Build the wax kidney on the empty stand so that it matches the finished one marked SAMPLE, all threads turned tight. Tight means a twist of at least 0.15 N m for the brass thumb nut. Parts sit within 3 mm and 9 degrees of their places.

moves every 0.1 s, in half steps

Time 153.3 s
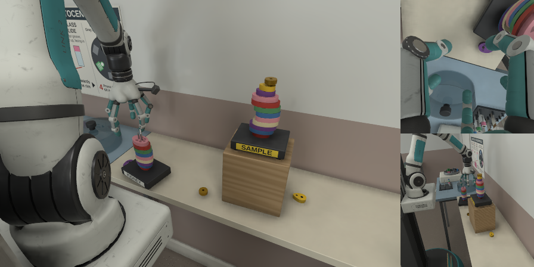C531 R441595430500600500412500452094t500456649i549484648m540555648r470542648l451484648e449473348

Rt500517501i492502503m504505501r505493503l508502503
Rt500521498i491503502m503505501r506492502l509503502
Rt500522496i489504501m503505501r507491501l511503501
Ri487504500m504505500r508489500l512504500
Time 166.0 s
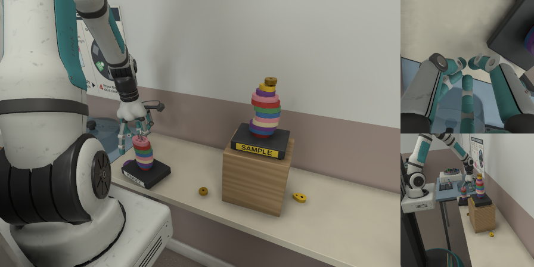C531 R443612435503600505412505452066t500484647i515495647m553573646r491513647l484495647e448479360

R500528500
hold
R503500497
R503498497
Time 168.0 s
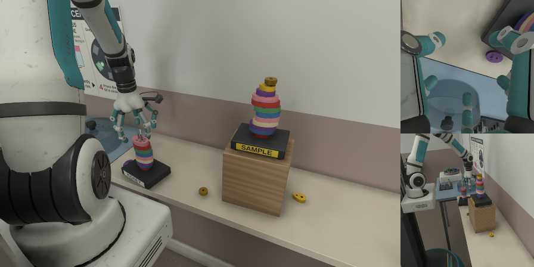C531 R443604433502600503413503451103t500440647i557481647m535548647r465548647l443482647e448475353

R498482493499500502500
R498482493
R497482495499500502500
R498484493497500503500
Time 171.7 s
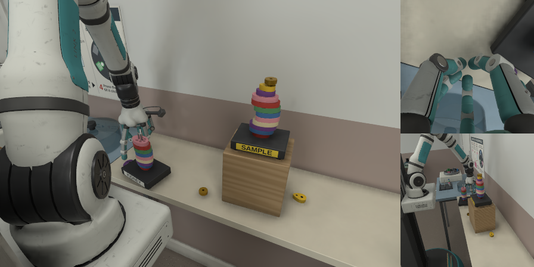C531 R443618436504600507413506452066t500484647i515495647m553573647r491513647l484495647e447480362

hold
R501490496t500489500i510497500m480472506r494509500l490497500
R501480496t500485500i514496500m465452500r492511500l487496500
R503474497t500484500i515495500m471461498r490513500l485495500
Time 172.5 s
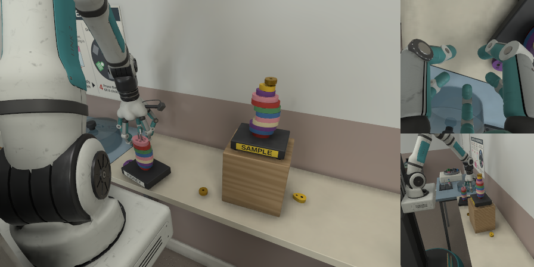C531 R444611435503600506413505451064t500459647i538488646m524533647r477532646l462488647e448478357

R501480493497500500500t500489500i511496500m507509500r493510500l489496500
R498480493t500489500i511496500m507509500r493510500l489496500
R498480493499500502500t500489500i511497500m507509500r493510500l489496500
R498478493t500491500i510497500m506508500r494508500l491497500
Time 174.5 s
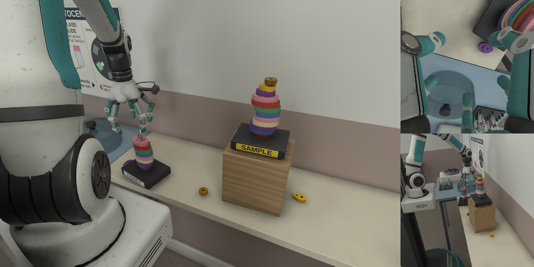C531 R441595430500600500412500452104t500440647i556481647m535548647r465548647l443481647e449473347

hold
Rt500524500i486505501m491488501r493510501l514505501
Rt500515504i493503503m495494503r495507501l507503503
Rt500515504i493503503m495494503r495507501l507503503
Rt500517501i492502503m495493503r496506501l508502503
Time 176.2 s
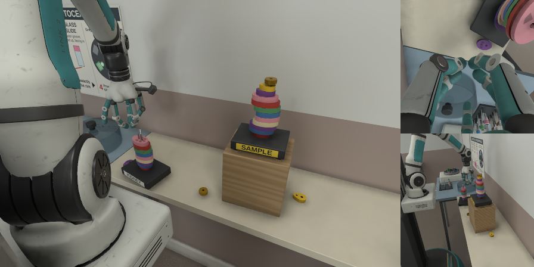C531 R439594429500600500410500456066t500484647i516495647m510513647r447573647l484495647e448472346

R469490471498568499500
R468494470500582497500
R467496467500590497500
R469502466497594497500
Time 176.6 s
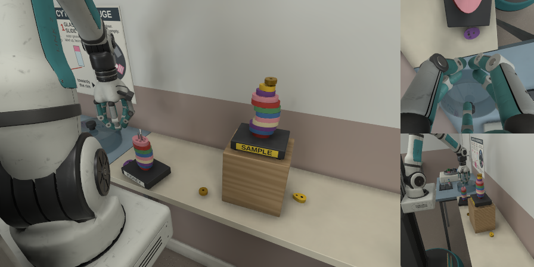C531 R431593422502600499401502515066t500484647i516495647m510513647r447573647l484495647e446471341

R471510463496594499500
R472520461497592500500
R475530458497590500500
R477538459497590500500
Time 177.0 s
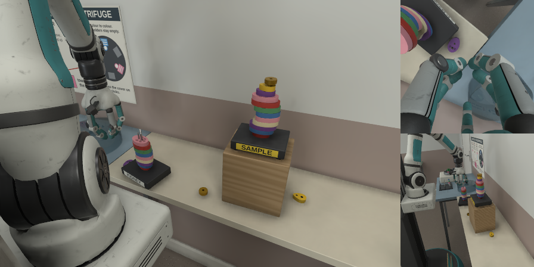C531 R425597414501600496433504575066t500484647i516495647m510513647r447573647l484495647e445471340

R481546458496588502500
R488548458496582502500
R494548461497576503500
R499550467499560502500
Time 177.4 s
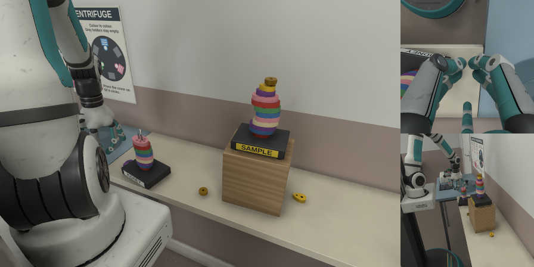C531 R422608406497600494489506599066t500484647i516495647m510513647r447573647l484495647e444471342

R502550476499542502500
R500540487499524502500
R502528494500510500500
R503514497
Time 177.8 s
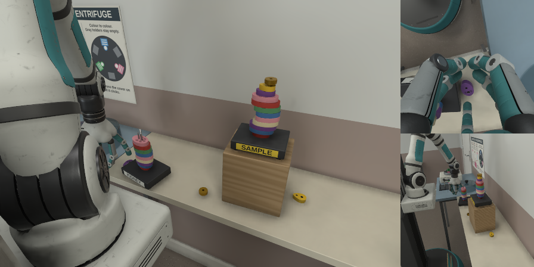C531 R422617403495600494510507599066t500484647i516495647m510513647r447573647l484495647e442473347

hold
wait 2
Rr501499499
hold
Rr501498500
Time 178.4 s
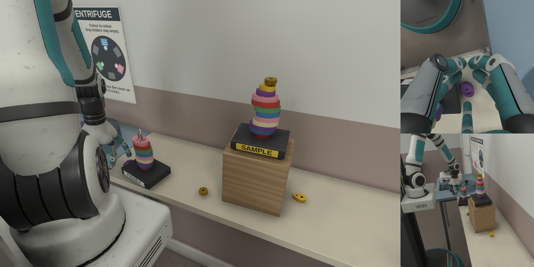C531 R422618403495600494510506599064t500484647i516495647m510513647r448572646l484495647e442474348

Rr503496500
Rr503495501
Rr503495500
Rr503495500
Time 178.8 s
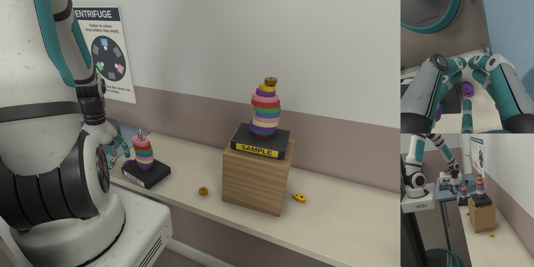C531 R422618403495600494510506599060t500484647i516495647m510513647r452566647l484495647e442474348

Rr504495500
Rr504495500
Rr503496500
hold
hold
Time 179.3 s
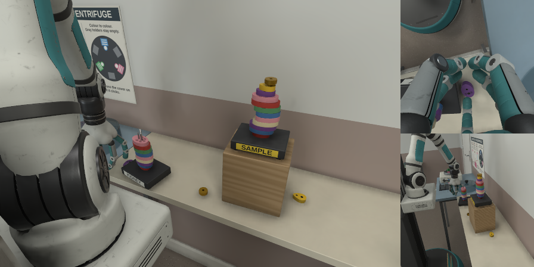C531 R422618403495600494510506599055t500484647i516495647m510513647r457560647l484495647e442474348

R498492506500512500500
R494486513499524502500
R491488524500538503500
R490498528500544503500
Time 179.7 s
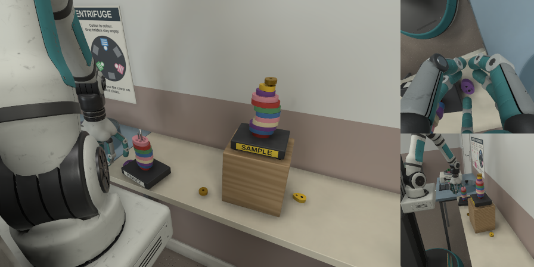C531 R420616406493600495527507596055t500484647i516495647m510513647r457560647l484495647e442474348

R492506522500536500500
R497512510500522500500
hold
hold
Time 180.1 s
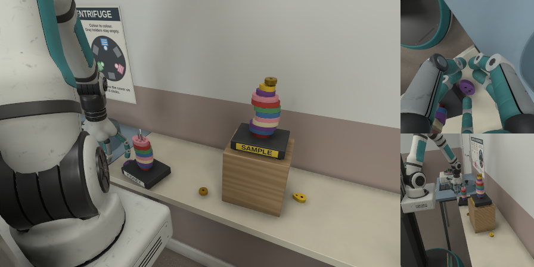C531 R419618409492600496544507590055t500484647i516495647m510513647r457560647l484495647e441475351

R501498498500500500500
hold
R501502498
R500512497
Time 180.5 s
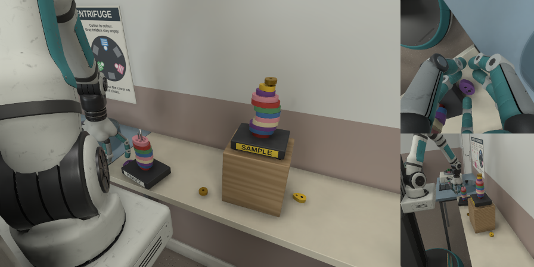C531 R419618409492600496544507590055t500484647i516495647m510513647r457560647l484495647e441475351

R500524497
R501528498
R501524498
R501514498
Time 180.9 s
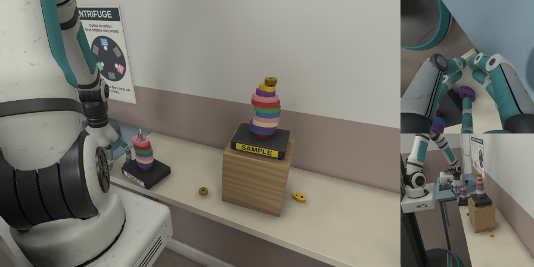C531 R419623409492600496544507590055t500484647i516495647m510513647r457560647l484495647e440477356

R501504498
R503502505r501501500
R504502517r501502500
R506502531
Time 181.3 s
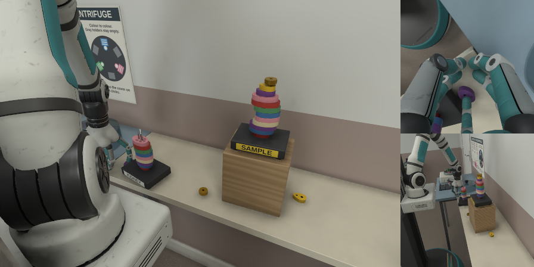C531 R419624411493600496544506590054t500484647i516495647m510513647r456558646l484495647e440478357

R503502539r502504501
R502502541r502504501
R502502538r502504501
R501502530r503504501
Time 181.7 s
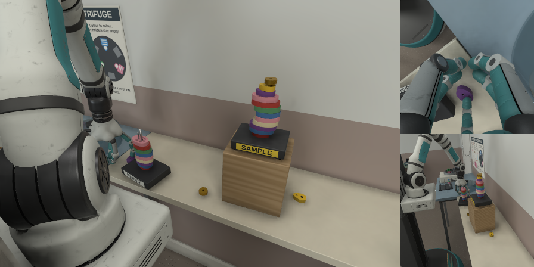C531 R420624420493600496544506590055t500484647i516495647m510513647r456560647l484495647e440481361

R500502518r504503500
R501502508r505501500
R500500503r504498500
R501486498r503494499
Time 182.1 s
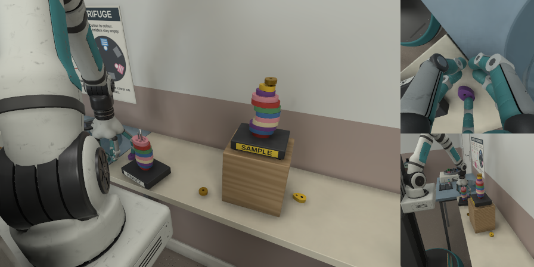C531 R420624423493600496544506590056t500484647i516495647m510513647r459563647l484495647e440482363

R501472498r501492499
R501468498r498497500
R501474496r497502501
R501484496
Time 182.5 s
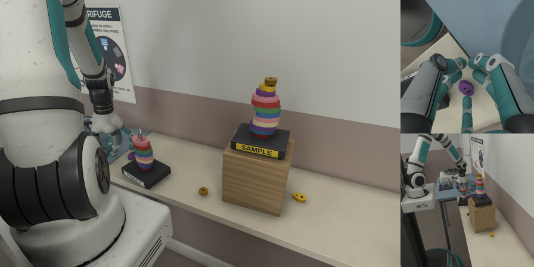C531 R420619423492600496544507590052t500484647i516495647m510513647r459557646l484495647e441479359

Rr499502500
R501498498
hold
R501496498t500491500i508498500m505507500r512483503l492497500
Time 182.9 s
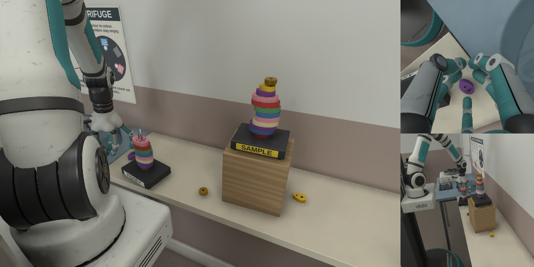C531 R420618423492600496544507590054t500484647i516495647m510513647r457559647l484495647e441479359

R504488501500498500500t500488500i511496500m507510500r526464500l489496500
R509480505500494500500t500486500i513496500m508512500r522470499l487496500
R514484512501490498500t500488500i513496500m508511500r511484497l487496500
R518490515501488498500t500491500i510497500m506508500r502498498l490497500
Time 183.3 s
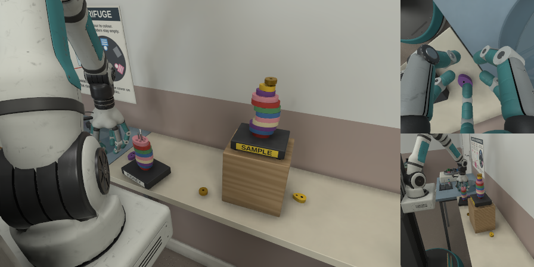C531 R421615424493600496540507591048t500469647i529491646m518525646r480528647l472491646e442479358

R520496517501488498500
R518498515503486497500r499501500
R517500514503484497500
R515500513501482498500
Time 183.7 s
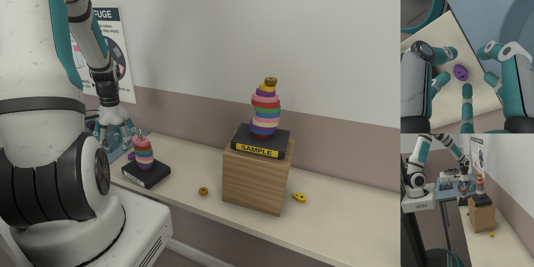C531 R425615428495600496531505595056t500464647i535489646m521529646r479529646l466489646e443480360

R515500510501480498500
R516498508503478497500
R516498506504476498500
R516500503504476498500
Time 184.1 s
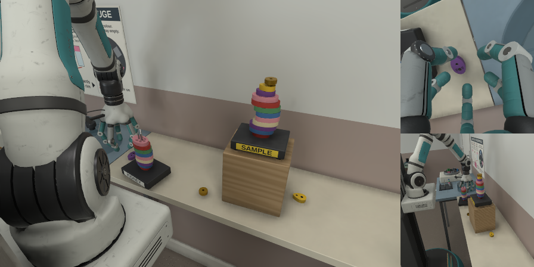C531 R428615430497600497516504599057t500464647i535489646m521529646r479529646l465489647e443480361

R518498500503474497500
R521498500503472497500
R520496501504468498500
R517498501504468498500
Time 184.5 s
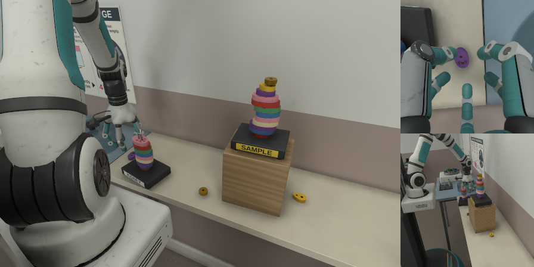C531 R433615431499600499493501600057t500464647i535489646m521529646r479529646l465489647e445480361

R512506502504478498500
R506514500501488498500
hold
R501502498
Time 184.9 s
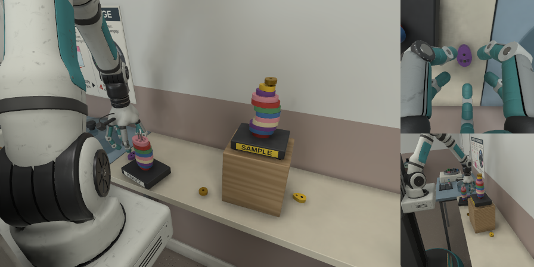C531 R434617432500600500481500598057t500464647i535489646m521529646r479529646l465489647e445481362

hold
hold
R500512497
R500526497
R500536497
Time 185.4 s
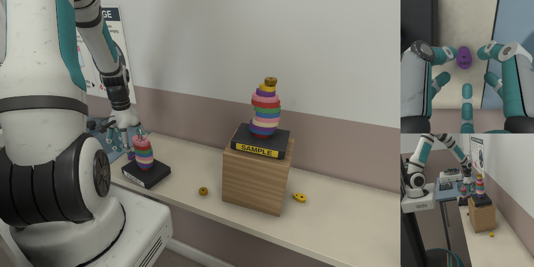C531 R434620432500600500481500598057t500464647i535489646m521529646r479529646l465489647e444482364

R501538498
R503532497
R501520498
R500508497
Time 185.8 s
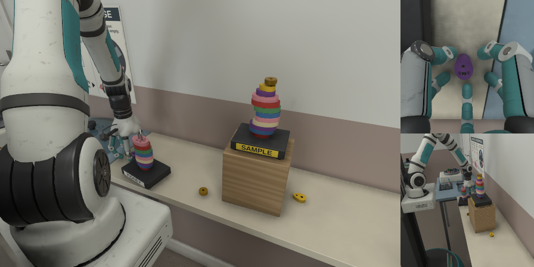C531 R434627432500600500481500598057t500464647i535489646m521529646r479529646l465489647e444485368

R500502497
hold
hold
Rt500503500i499500500m499499500r501499500l501500500
Rt500506500i496501500m497496500r503496500l505501500
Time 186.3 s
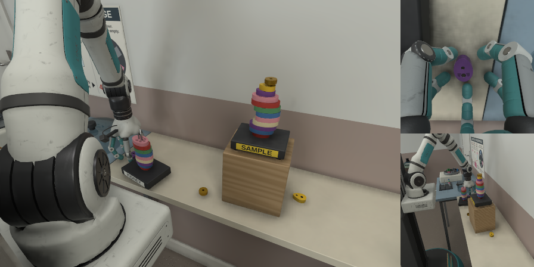C531 R434628432500600500481500598055t500465647i534489646m521529646r479529646l466489647e444485369

hold
Rt500506500i496501500m497496500r503496500l505502500
Rt500506500i496501500m497496500r503496500l505502500
Rt500506500i496501500m497496500r503496500l505502500
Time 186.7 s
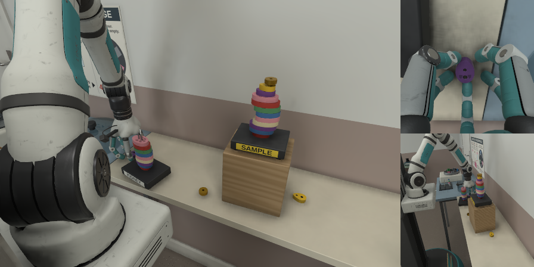C531 R434628432500600500481500598041t500473647i529490646m517524647r483524647l472491647e444485369

Rt500506500i496502500m497496500r503496500l505502500
Rt500506500i496502500m497496500r503496500l505502500
Rt500506500i496502500m497496500r503496500l505502500
Rt500500499i500499500m497496500r500500499l505502500
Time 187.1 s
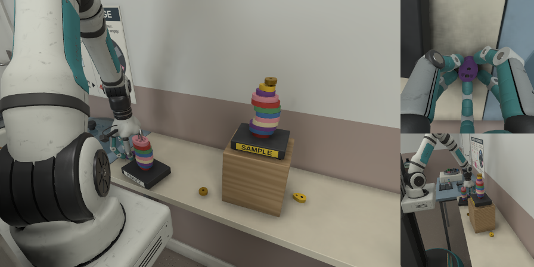C531 R434628432500600500481500598033t500478648i527492647m514519647r484522648l478493647e444485369

Ri500499500m497496500r500500499l505502500
Rm497496500l505502500
Rt500504498i496501498m498497498r502496498l503501498
Rt500510496i489504495m494492494r507490495l509503494
Rt500514494i482506491m490487490r510485492l516505490
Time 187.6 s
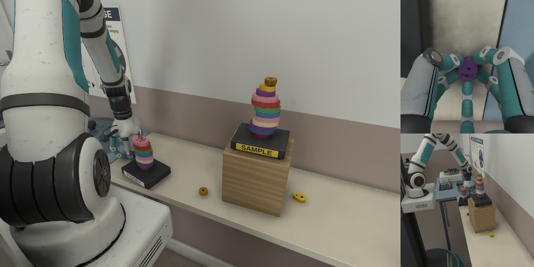C531 R434628432500600500482500598031t500477646i527491647m513517647r484522646l480494647e444485369

Rt500514494i482506491m489485490r511485491l517506490
R501494498i482505492
R501478498
R501462498i483504492
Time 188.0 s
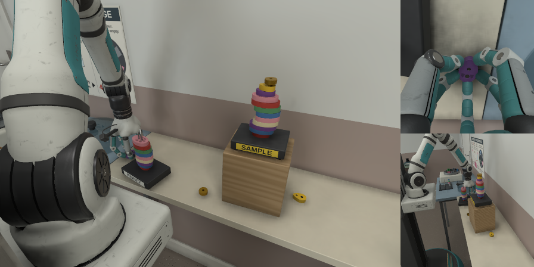C531 R434626432500600500481500598029t500479646i525493646m512517646r485521646l481494646e444484368

R501460496
R501468496
R501482498
hold
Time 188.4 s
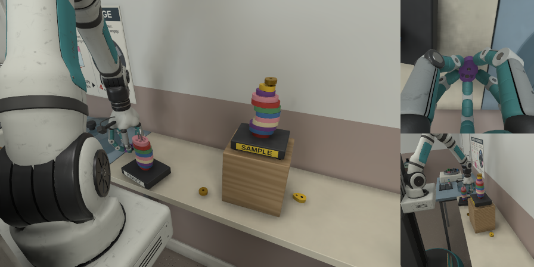C531 R434620432500600500481500598029t500479646i525493646m512517646r485521646l481494646e444482364

hold
R500498497
R500494497
R501480498500502500500
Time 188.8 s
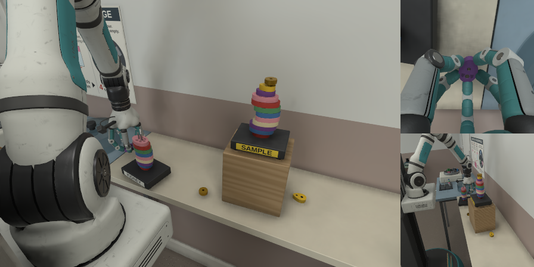C531 R434620432500600500482500598029t500479646i525493646m512517646r485521646l481494646e444482364

R504460498500508500500i482503492r510485492l516507491
R507438498500524500500
R509424495500542500500
R515418492500558500500
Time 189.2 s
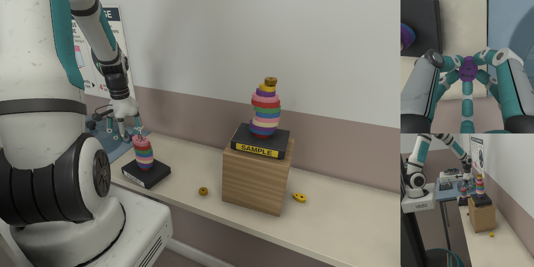C531 R435608432500600500499500600029t500479646i525493646m512517646r486521646l481494646e446477356

R519418487500568500500
R521418478500572500500
R523422470500572500500
R525430458498574499500
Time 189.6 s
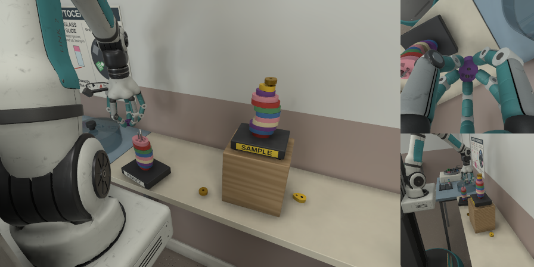C531 R439592428500600500543500590029t500479647i525492646m512517646r486521646l481494646e449471343

R530440449498574499500
R535450443500572500500
R536460439500570500500
R535468443497562500500
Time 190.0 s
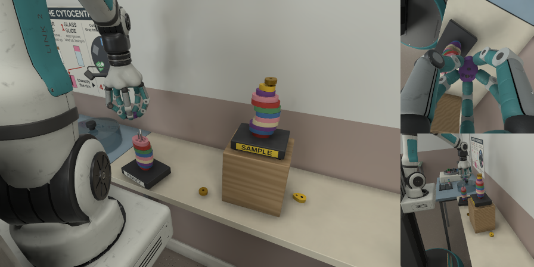C531 R445580418500600500584500555029t500479647i525492646m512517646r486521646l481494646e451468327

R532474449497554500500
R528490458498544499500
R520508467500532500500
R514518480500518500500
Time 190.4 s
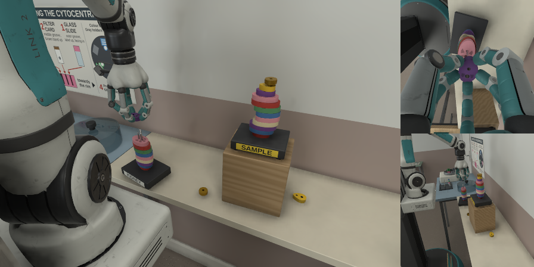C531 R452577407500600500598501517029t500479647i525492646m512517646r486521646l481494646e452467317

R508520491
R503512497498502499500
hold
R501500498
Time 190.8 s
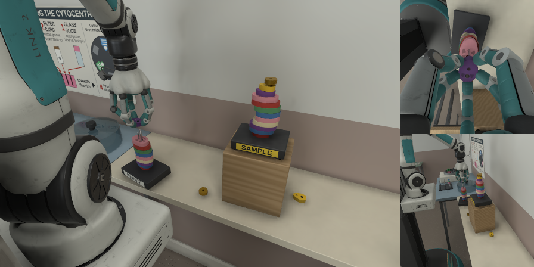C531 R453580406500600499599500514029t500479647i525492646m512517646r486521646l481494646e452467318

hold
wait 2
R501506498502500501500
R501514498500502503500
R503516497t500513493i482503491m489486491r509485493l515507491
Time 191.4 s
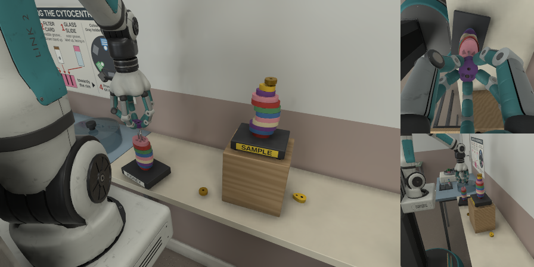C531 R453582406499600499599501514029t500479647i525492646m512517646r486521646l481494646e452467319

R501512498
R501510498
R501510498
R503512497
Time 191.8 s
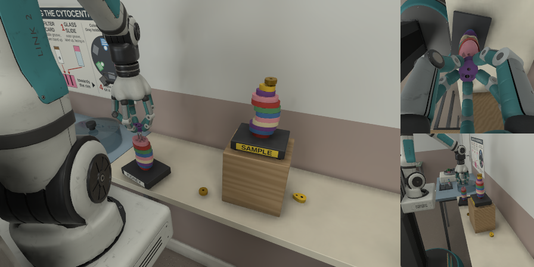C531 R453585406499600499599501513029t500479646i525493646m512517646r485521646l481494646e452467321

R501516498
R501518498
R501516498
R503508497
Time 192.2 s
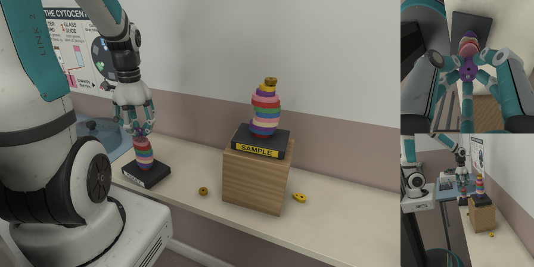C531 R453589406499600499599501513029t500479646i525493646m512517646r485521646l481494646e452467324

hold
hold
R501510498
R501520498
